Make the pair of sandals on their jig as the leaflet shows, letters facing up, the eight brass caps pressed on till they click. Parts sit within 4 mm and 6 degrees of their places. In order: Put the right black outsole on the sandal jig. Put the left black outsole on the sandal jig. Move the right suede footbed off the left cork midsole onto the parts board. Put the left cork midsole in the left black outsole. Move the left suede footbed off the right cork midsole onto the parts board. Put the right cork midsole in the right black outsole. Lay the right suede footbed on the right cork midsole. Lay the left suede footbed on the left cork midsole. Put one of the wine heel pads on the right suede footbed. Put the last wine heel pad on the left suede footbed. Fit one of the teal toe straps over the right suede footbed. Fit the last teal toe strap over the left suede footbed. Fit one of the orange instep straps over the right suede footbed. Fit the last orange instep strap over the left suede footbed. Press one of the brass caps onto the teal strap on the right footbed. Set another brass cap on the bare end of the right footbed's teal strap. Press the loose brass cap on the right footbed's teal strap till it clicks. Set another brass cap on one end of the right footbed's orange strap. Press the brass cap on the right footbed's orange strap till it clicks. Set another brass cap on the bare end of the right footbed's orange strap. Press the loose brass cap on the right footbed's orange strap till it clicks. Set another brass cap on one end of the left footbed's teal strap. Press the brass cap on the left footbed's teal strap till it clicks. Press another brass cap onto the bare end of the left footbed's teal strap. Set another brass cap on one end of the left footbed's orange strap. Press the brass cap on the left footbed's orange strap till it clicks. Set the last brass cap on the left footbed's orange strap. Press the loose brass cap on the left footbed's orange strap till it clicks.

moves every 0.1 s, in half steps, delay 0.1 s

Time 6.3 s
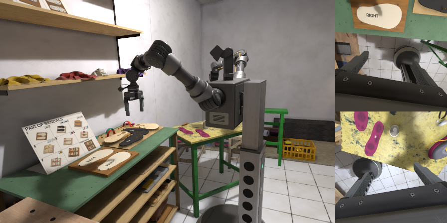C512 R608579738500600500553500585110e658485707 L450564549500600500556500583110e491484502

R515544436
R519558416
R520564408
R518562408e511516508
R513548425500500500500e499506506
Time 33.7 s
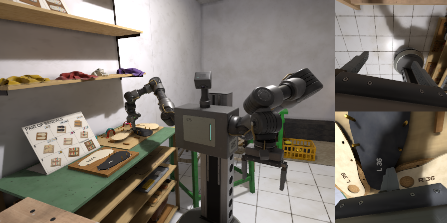C512 R423629680506599511461513409008e476535676 L577601415500600500422500562110e628522451

R500500502500500500540
R500500500500500500540
R500500500500500500540
R500500500500500500540
R500500500500500500533
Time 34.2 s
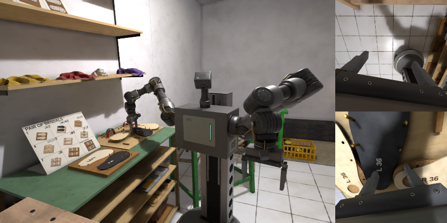C512 R423629680506599511461513409087e476535676 L577601415500600500422500562110e628522451

hold
hold
hold
R500502500
hold
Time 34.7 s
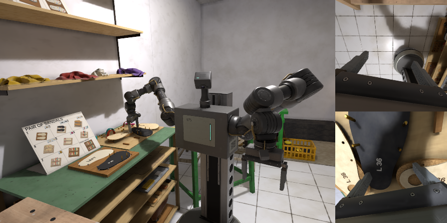C512 R423629680506599511461512409105e476535676 L577601415500600500422500562110e628522451

hold
hold
R500474500
R498450500
R499446496
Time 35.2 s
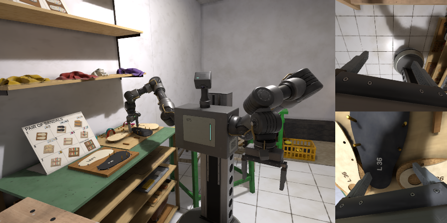C512 R423624680506599511461512409105e477532675 L577601415500600500422500562110e628522451

R497466491
R497504493
R496534497
R498536500
hold
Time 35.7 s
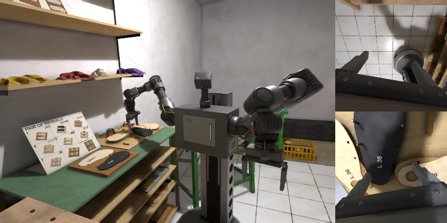C512 R423625679506599511461513409105e476532675 L577601415500600500422500562110e628522451

hold
hold
hold
R502480502
R505462505500502500500
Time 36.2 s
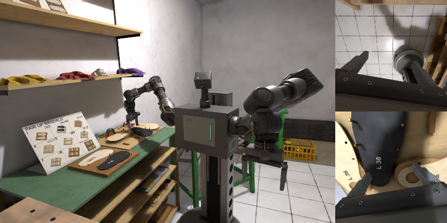C512 R423624679506599511461513409105e476532675 L577601415500600500422500562110e628522451

R516450515502518502500
R526458525501534504500
R529488531503544505500
R529520531501542504500
R519540521502528502500
